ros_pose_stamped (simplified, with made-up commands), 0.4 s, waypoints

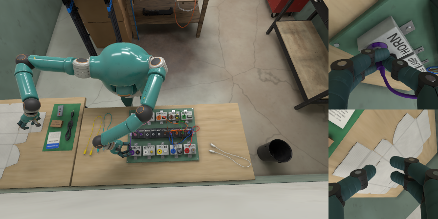R 377 -583 1016, 22 -61 -76, 68 -46 57, 18, tips 0 -18 146, 12 17 147, -12 17 147. L 536 29 891, 11 55 -83, -80 54 25, 0, tips 0 7 144, 12 0 144, -12 -15 147. Base. Camera 679 262 1951, -38 0 -93, 2 100 -1
right_pose: {position: {x: 0.3767, y: -0.5833, z: 1.0163}, orientation: {x: 0.855, y: 0.387, z: -0.025, w: 0.345}}
right_gripper: {position: 0.0184}
right_thumb: {thumb_x: 0.0000, thumb_y: -0.0185, thumb_z: 0.1456}
right_index: {index_x: 0.0115, index_y: 0.0168, index_z: 0.1470}
right_middle: {middle_x: -0.0115, middle_y: 0.0173, middle_z: 0.1469}
left_pose: {position: {x: 0.5358, y: 0.0286, z: 0.8907}, orientation: {x: -0.420, y: 0.859, z: 0.232, w: 0.179}}
left_gripper: {position: 0.0000}
left_thumb: {thumb_x: 0.0000, thumb_y: 0.0070, thumb_z: 0.1438}
left_index: {index_x: 0.0115, index_y: -0.0002, index_z: 0.1442}
left_middle: {middle_x: -0.0115, middle_y: -0.0148, middle_z: 0.1475}
base: {forward: 0.0000, left: 0.0000, turn_left: 0.000}

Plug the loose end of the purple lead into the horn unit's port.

right_pose: {position: {x: 0.3770, y: -0.5835, z: 1.0163}, orientation: {x: 0.855, y: 0.387, z: -0.025, w: 0.345}}
right_gripper: {position: 0.0178}
right_thumb: {thumb_x: 0.0000, thumb_y: -0.0181, thumb_z: 0.1455}
right_index: {index_x: 0.0115, index_y: 0.0171, index_z: 0.1471}
right_middle: {middle_x: -0.0115, middle_y: 0.0176, middle_z: 0.1470}
left_pose: {position: {x: 0.5364, y: 0.0302, z: 0.8855}, orientation: {x: -0.421, y: 0.863, z: 0.223, w: 0.170}}
left_thumb: {thumb_x: 0.0000, thumb_y: -0.0193, thumb_z: 0.1266}
left_index: {index_x: 0.0115, index_y: 0.0181, index_z: 0.1330}
left_middle: {middle_x: -0.0115, middle_y: 0.0142, middle_z: 0.1334}
base: {forward: -0.0001, left: 0.0002, turn_left: 0.000}
